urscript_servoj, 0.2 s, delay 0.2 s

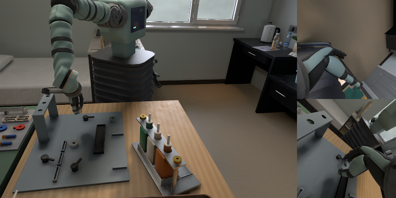R joints 3 109 -68 79 -53 88 -14, 91 -610 1002, 0 0 -100, -36 93 0, 27, tips 13 19 104, 20 57 106, 5 59 105. L joints -48 27 -19 103 98 -9 71, 145 240 812, 82 -57 -10, -7 -27 96, 81, tips 13 10 103, 18 -89 104, 3 -90 105. Torso joints 396. Base. Camera 641 -1196 1469, -33 82 -47, 92 40 4
servoj([0.0438, 1.9003, -1.1810, 1.3747, -0.9235, 1.5405, -0.2358]) # right
rq_move(170) # right
set_thumb([0.013, 0.019, 0.104]) # right
set_index([0.020, 0.057, 0.106]) # right
set_middle([0.005, 0.059, 0.105]) # right
servoj([-0.8335, 0.4686, -0.3310, 1.8006, 1.7132, -0.1549, 1.2346]) # left
rq_move(0) # left
set_thumb([0.013, 0.010, 0.103]) # left
set_index([0.018, -0.089, 0.104]) # left
set_middle([0.003, -0.090, 0.105]) # left
set_torso([0.396])
set_base([0.000, 0.000, 0.0000])

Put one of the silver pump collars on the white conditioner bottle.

servoj([0.0738, 1.8752, -1.1553, 1.3551, -1.0267, 1.5851, -0.2626]) # right
rq_move(218) # right
set_thumb([0.014, 0.032, 0.101]) # right
set_index([0.020, 0.049, 0.103]) # right
set_middle([0.005, 0.054, 0.104]) # right
servoj([-0.8331, 0.4696, -0.3321, 1.8008, 1.7114, -0.1533, 1.2361]) # left
set_base([0.000, 0.000, 0.0003])
